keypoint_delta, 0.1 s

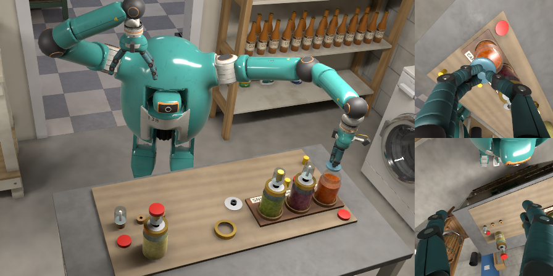R -164 862 1391, 0 100 0, 100 0 2, 126, tips 0 -75 146, 12 74 147, -12 74 147. L 562 1060 1239, -1 100 0, -31 0 -95, 4, tips 0 10 145, 12 -10 146, -12 -11 146. Base. Camera 1259, 7 63 78, 99 -10 0

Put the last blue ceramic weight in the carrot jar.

R500500501 L502505489502501504498501496t500489495i500508497m500510496 B500500500
